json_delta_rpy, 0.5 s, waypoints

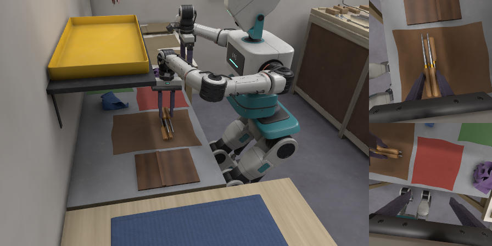R 335 -163 175, 0 0 -100, 0 -100 0, 128. L 482 78 51, 7 18 -98, 100 -2 7, 38. Base. Camera 657 1172 756, -19 -80 -56, -97 22 1

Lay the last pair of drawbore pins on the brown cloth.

{"right": {"position": {"x": 0.9, "y": 0.2, "z": 0.0}}, "left": {"position": {"x": 1.5, "y": -2.4, "z": -22.0}, "rotation": {"roll": -0.1, "pitch": 0.0, "yaw": -0.1}, "grip": 0.23}}
